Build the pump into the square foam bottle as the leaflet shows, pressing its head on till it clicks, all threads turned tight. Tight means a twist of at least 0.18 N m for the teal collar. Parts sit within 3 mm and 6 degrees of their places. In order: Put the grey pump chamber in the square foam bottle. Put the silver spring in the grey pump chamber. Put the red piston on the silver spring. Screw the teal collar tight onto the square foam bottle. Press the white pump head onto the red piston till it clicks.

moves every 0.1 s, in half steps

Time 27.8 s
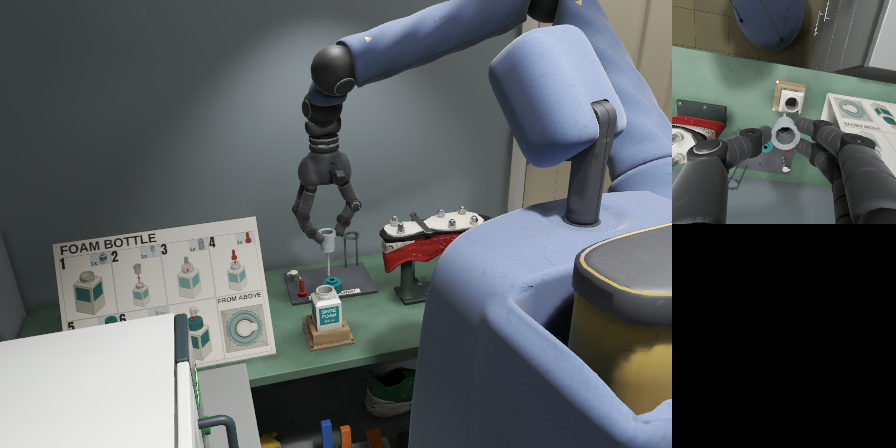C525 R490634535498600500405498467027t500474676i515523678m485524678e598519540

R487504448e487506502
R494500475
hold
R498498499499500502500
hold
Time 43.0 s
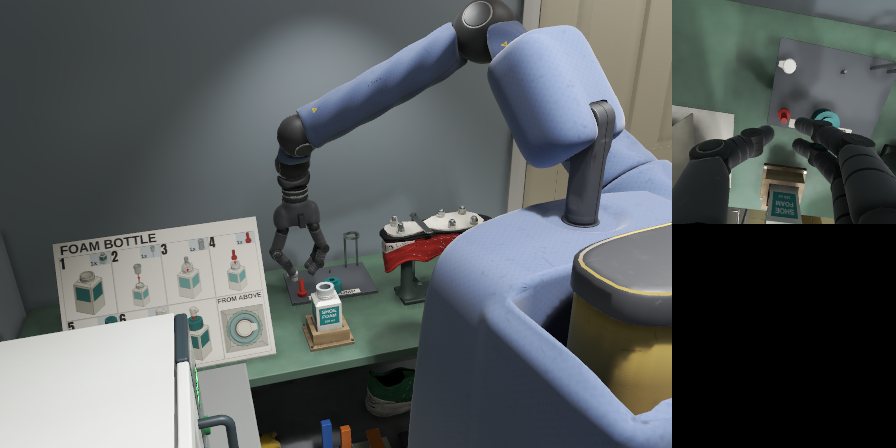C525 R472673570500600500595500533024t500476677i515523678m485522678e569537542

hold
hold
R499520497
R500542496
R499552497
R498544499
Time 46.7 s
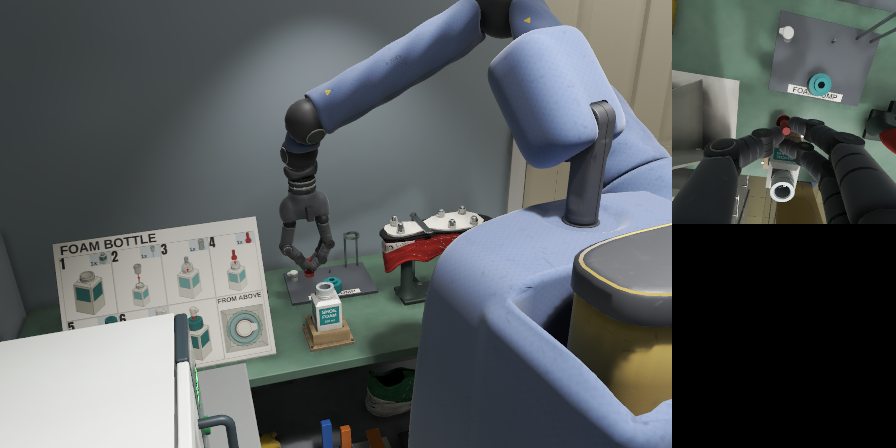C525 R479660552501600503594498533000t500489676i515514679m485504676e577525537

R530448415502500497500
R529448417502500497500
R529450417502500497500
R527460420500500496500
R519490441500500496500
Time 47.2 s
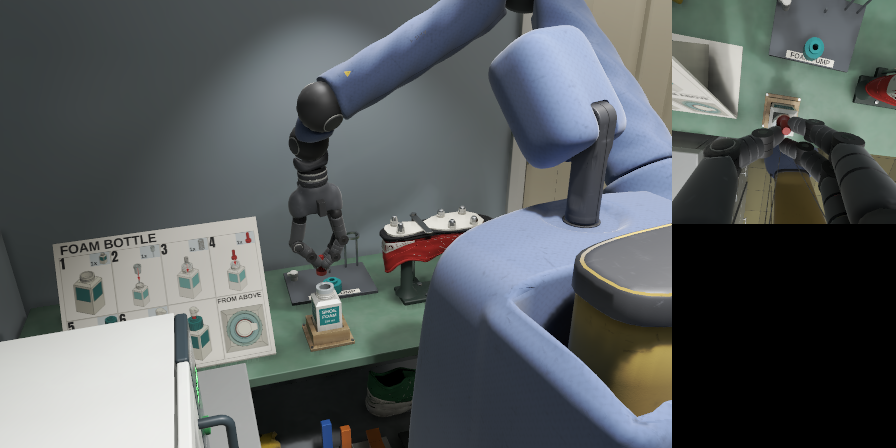C525 R487648531503600506594495533000t500489676i515514679m485504676e584513529

R510520468
R501524487
hold
R499500497
Re497498498
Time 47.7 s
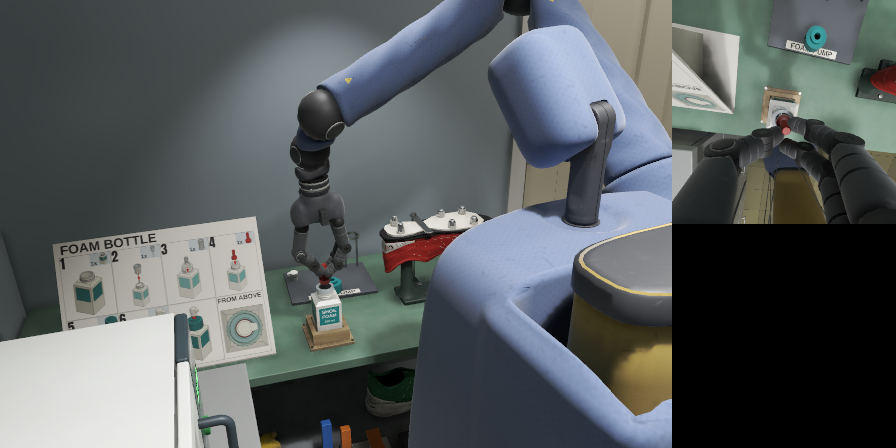C525 R488652529504600506594494533000t500489676i515514679m485504676e582514529

hold
hold
hold
hold
R498504496
R496512495
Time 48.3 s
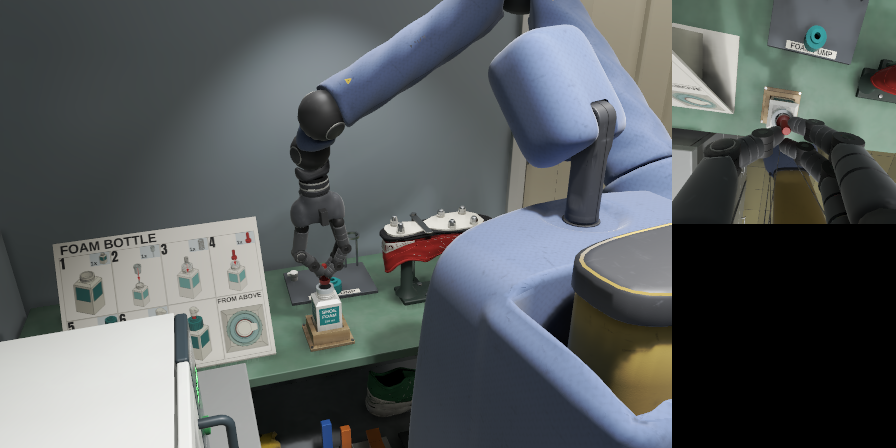C525 R488652529504600505594494533000t500489676i515514679m485504676e582514529

R496518495
R498518496
R499518497
R501516498
Rt500506498i500488495
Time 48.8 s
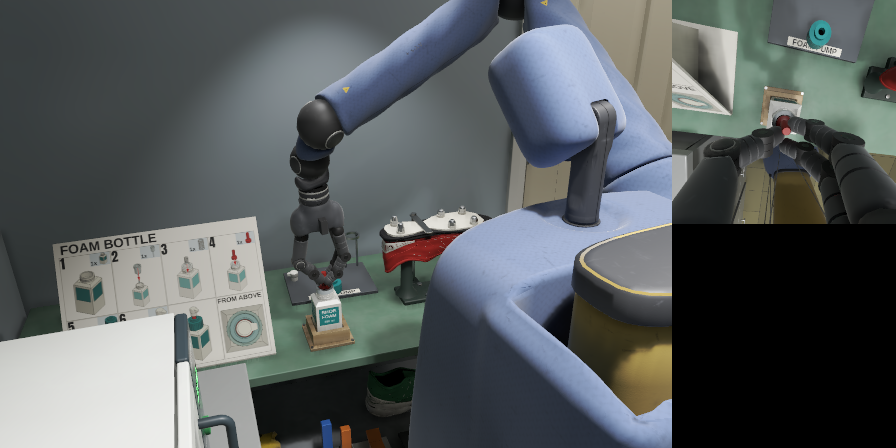C525 R487656528504600506594494533000t500489676i515514678m485504676e580517531

R498506499
R498504499
hold
Rt500504498i500492497
Rt500502499i500497499
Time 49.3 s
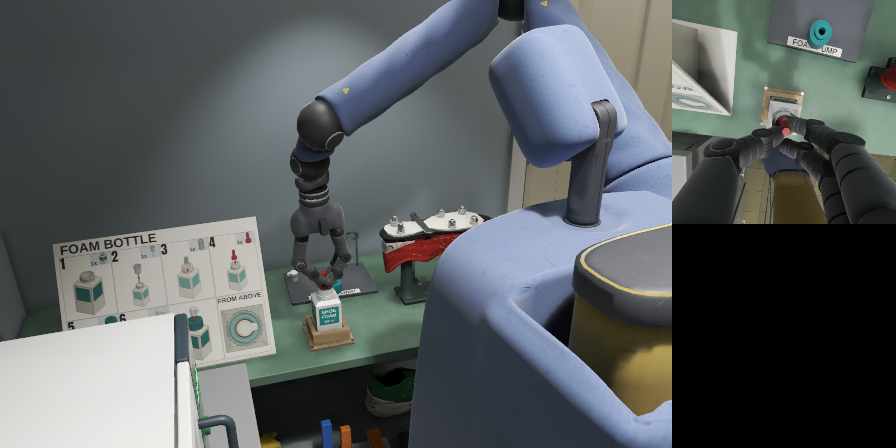C525 R487657529504600506594494533000t500489676i515514678m485504676e580517531

Rt500499500i500501500m500501500
Rt500498500i500502500m500503500
Rt500497500i500503500m500504500
Rt500496500i500504500m500505500
Rt500489501i500509500m500513502
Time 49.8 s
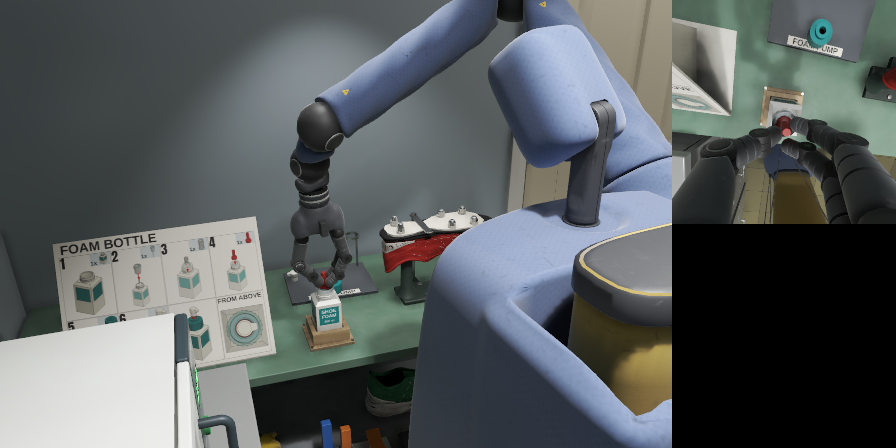C525 R487658529504600505594494533005t500486676i515518678m485508676e580517531

Rt500491501i500506500m500513502
Ri500503500m500511502
Rt500498500
Ri500499500
hold
Rm500501500
hold
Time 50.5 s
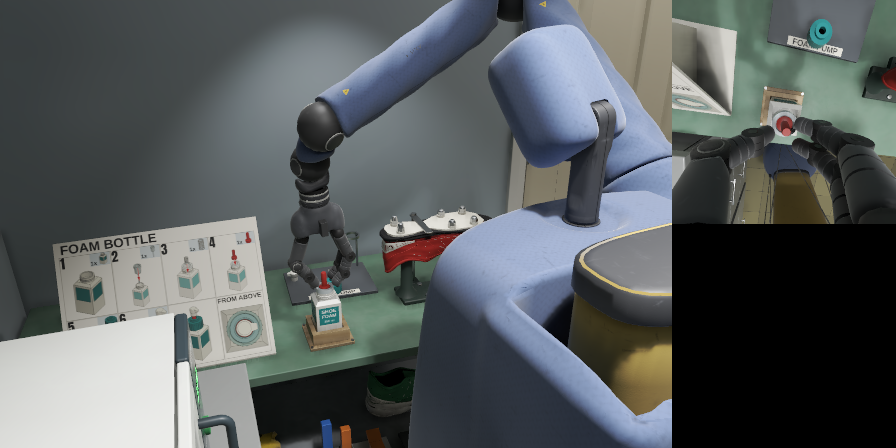C525 R487658529504600506594494533023t500476677i515522678m485522678e580517531

hold
R499470497497500501500t500492500i500508500m500508500
R501444503494500506500t500483500i500516500m500517500
R503448530493500508500t500483500i500517500m500517500
R506478557492500505500
R503516576495500501500e515524530
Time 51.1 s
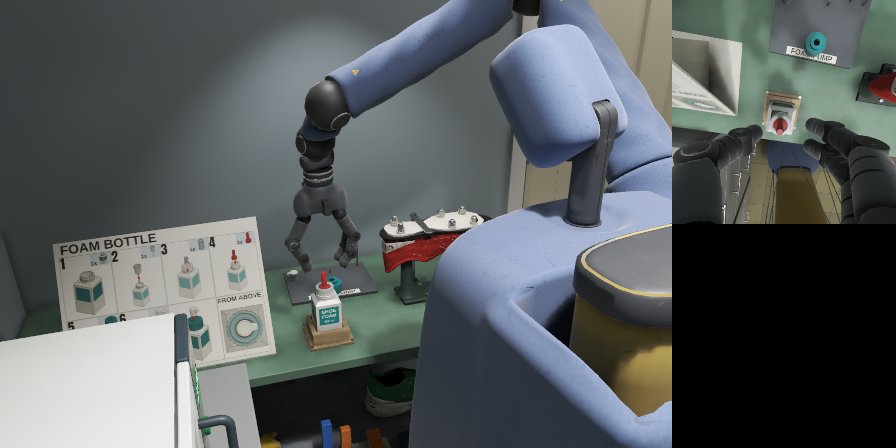C525 R488649535501600501594499533057t500459677i515539678m485539678e588516533

R502542583e500534531
R503554581e492538533
R504556579502500501500e491542534
R506554580e491542534
R506556580e489546533
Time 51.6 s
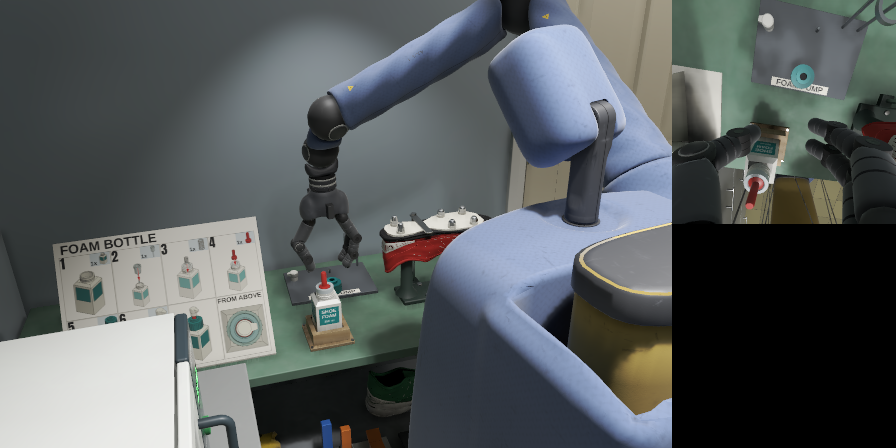C525 R489661555500600499594500533060t500458677i515541678m485541678e587525542

R506554580e487544530
R503552576
R501542564
R503532546e497542528
R503516523e503532523
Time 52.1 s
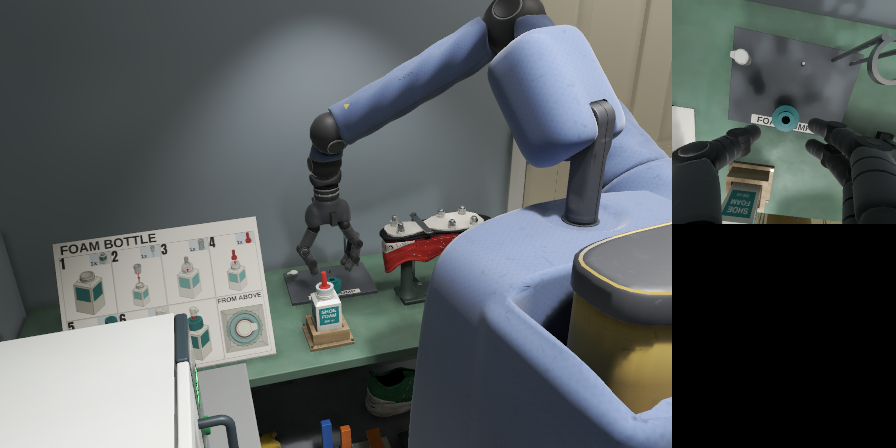C525 R490676575500600500594500533060t500458677i515541678m485541678e585536549

hold
hold
R498496496
hold
R498498499
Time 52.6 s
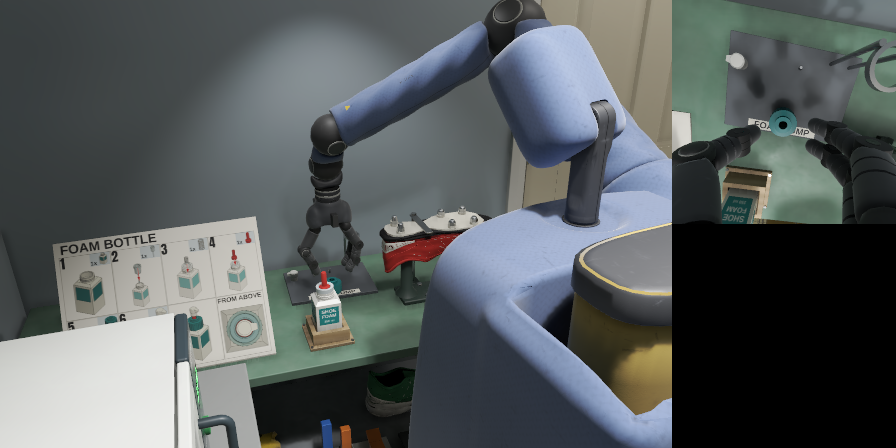C525 R491676577500600500594500533060t500458677i515541678m485541678e586537550

hold
hold
R495522497
R492544498
R492556498
R497548498e490546524
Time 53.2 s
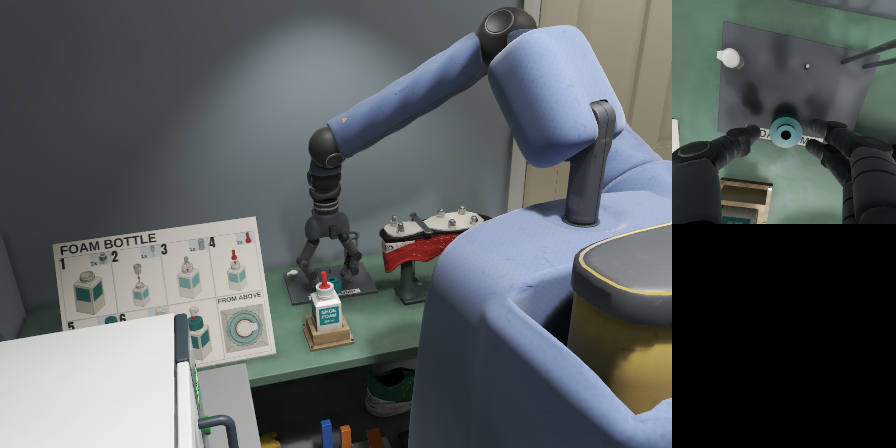C525 R489685577500600500594500533060t500458677i515541678m485541678e583542552

R500528496e501536522
hold
R499496497
hold
hold
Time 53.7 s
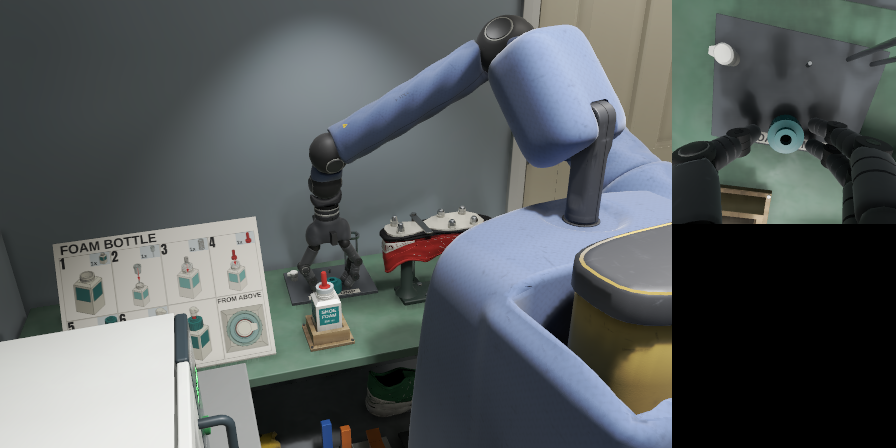C525 R490688576500600500594500533060t500458677i515541678m485541678e583546554

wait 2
R499498497t500504500i500495500m500496500
Rt500505500m500495500
Rt500505500i500495500m500495500
Rt500505500i500494500m500495500
Rt500505500i500494500m500495500
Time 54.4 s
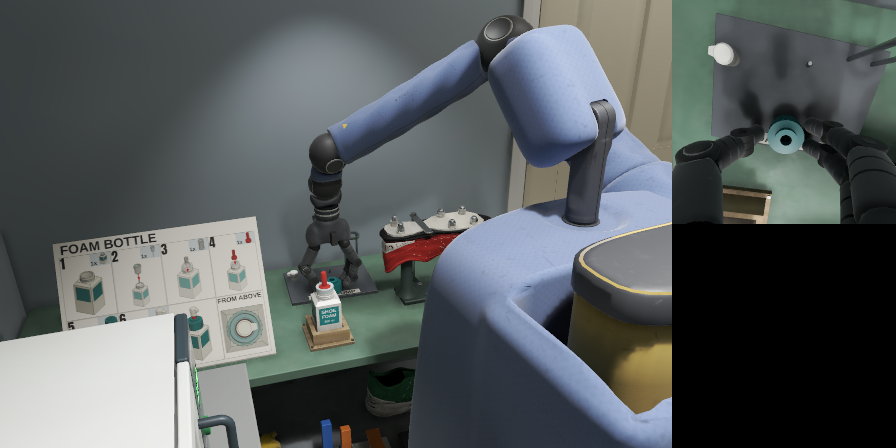C525 R490688577500600500594500533049t500463677i515535678m485535678e583546554

Rt500505500i500494500m500495500
Rt500505500i500494500m500495500
Rt500505500i500494500m500495500
Rt500503499i500497499m500498499
Rt500510497i500493498m500493498
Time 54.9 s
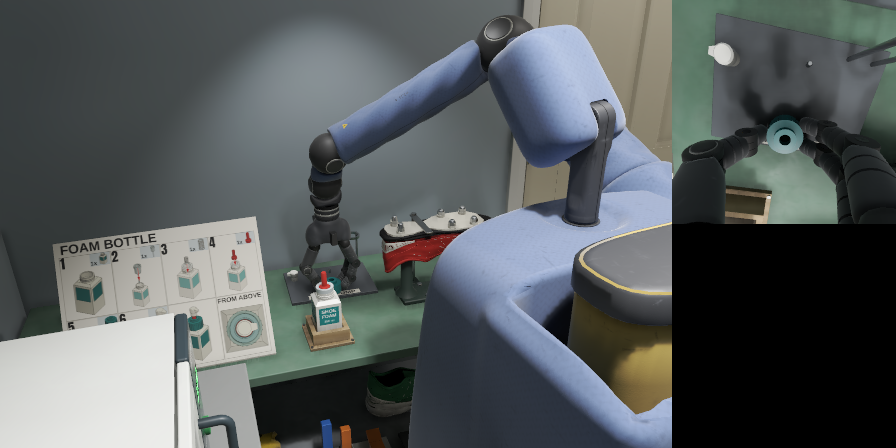C525 R490688577500600500594500533040t500468677i515529679m485531679e583546554

Rt500516495i500488496m500488497
Rt500518494i500486496m500487496
Rt500518494m500486496
Ri500486496
hold
hold
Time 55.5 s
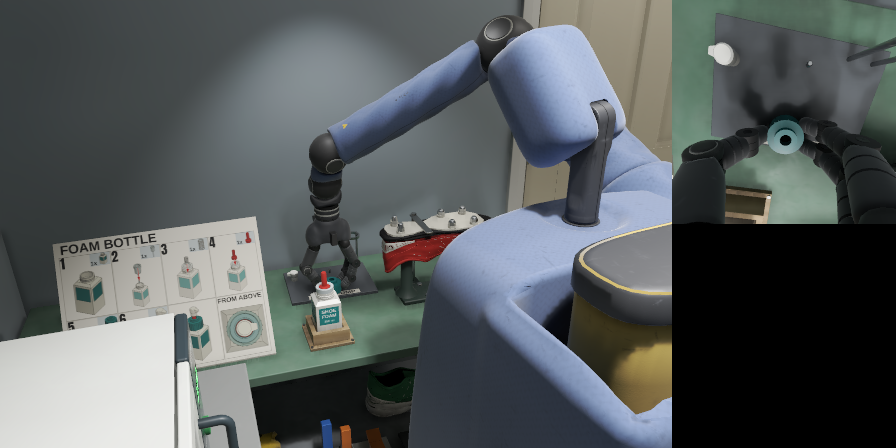C525 R490688577500600500594500533037t500470676i515528678m485530678e583546554

R499466497
R499432495500496500500
R498406485500488500500
R498398473501478498500
R497400458501462498500e502428450
